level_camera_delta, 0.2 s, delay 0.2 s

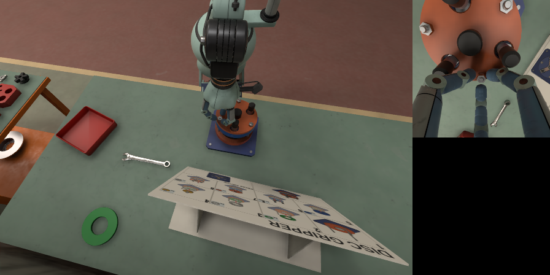R 33 487 336, 0 100 0, -44 0 -90, 19, tips 0 -18 147, 15 9 146, -15 8 146. Base. Camera 614, -2 88 48, 100 2 0

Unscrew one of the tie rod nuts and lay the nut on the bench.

R500506500500500500481t500509500i493496498m507497499
